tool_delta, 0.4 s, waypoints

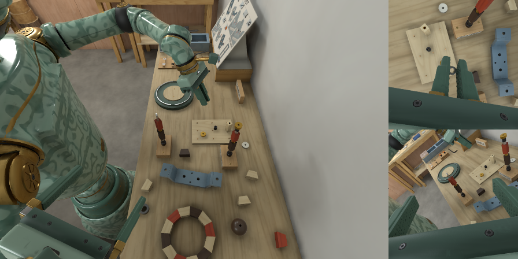R -147 313 102, 26 33 91, 89 28 -35, 110. L 38 463 465, 42 88 -21, -45 0 -89, 11. Base. Camera 705, 0 81 59, 100 0 0

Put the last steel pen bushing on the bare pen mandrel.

R500500500500500500500 L436551434488499522496 B500500500
